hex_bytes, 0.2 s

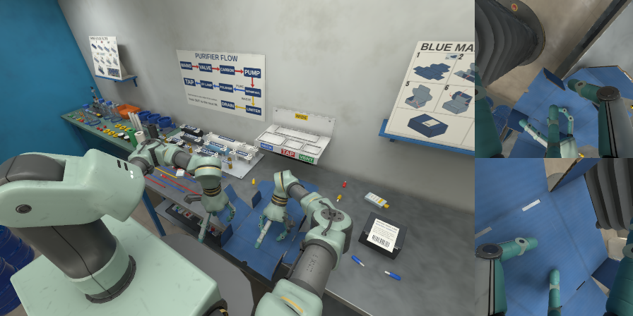R 66 761 491, -28 88 -39, -96 -25 12, 114, tips 0 -37 142, 97 56 127, -38 23 142. L -119 643 499, 0 100 0, -54 0 84, 105, tips 0 34 147, 98 -57 127, -29 -17 147. Base. Camera 784, -5 59 80, 100 8 0

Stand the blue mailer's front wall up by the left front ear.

8027FB8008008008001FA8008008008008008008008008008167A28A77F77FF7FD438800800800800800800800800800800800800
